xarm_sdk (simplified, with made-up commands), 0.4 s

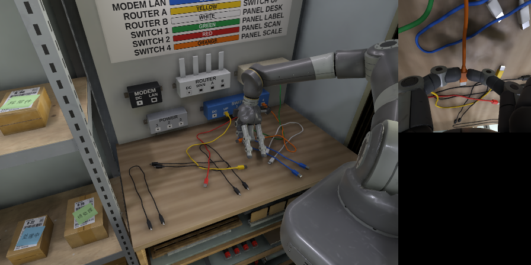R 592 -162 54, -3 17 -99, -94 33 9, 7, tips 0 -18 157, 30 126 156, 0 13 158, -30 126 155. Base. Camera 2 438 711, 68 -44 -59, -56 -82 -4
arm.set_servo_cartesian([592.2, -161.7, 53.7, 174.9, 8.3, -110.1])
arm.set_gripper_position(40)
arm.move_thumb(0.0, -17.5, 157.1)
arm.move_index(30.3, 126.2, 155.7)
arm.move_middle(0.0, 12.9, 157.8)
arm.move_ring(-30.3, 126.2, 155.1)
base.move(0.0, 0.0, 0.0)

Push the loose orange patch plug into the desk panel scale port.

arm.set_servo_cartesian([592.5, -178.3, 84.9, 174.8, 8.3, -118.2])
arm.set_gripper_position(0)
arm.move_thumb(0.0, 1.0, 144.7)
arm.move_index(30.3, 126.4, 155.5)
arm.move_middle(0.0, -15.4, 138.5)
arm.move_ring(-30.3, 125.8, 155.4)
